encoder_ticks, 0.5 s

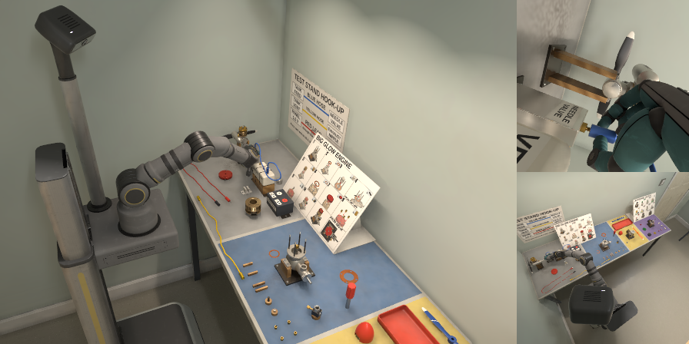R joints 3 59 26 76 -90 -37 -22, 641 284 108, 81 37 -45, -35 93 13, 0, tips 11 28 90, 16 44 91, 5 38 53. Torso joints 575. Base. Camera -25 -1198 1108, 34 75 -57, 92 -40 2
2082,2723,2339,2917,1028,1629,1800,0,11,28,90,16,44,91,5,38,53,575,0,0,2048

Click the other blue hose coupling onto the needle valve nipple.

2082,2749,2336,2902,1028,1621,1794,0,18,51,74,22,22,71,5,38,53,574,0,0,2048
